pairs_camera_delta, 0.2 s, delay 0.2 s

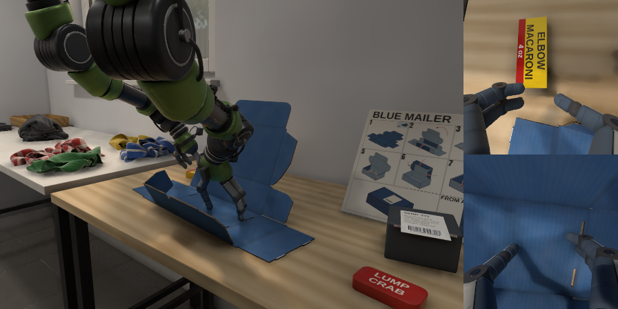R -24 137 840, 15 91 38, 81 11 -58, 82, tips 0 -43 145, 12 47 147, -12 64 146. L -131 51 1135, 17 77 61, 74 31 -60, 41, tips 0 27 128, 12 -30 131, -12 -31 130. Base. Camera 330, 1 -98 -21

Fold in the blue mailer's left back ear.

R: position x=+0 y=+0 z=+0 rotation rx=+0.5 ry=-0.4 rz=+0.3 grip=+8 thumb thumb_x=+0 thumb_y=-15 thumb_z=+0 index index_x=+0 index_y=+0 index_z=+0 middle middle_x=+0 middle_y=-15 middle_z=+1 | L: position x=-10 y=-1 z=-16 rotation rx=-1.8 ry=+1.0 rz=-3.4 grip=+4 thumb thumb_x=+0 thumb_y=+6 thumb_z=+2 index index_x=+0 index_y=+2 index_z=+0 middle middle_x=+0 middle_y=+2 middle_z=+0 | base forward=-1 left=+0 turn_left=-0.1
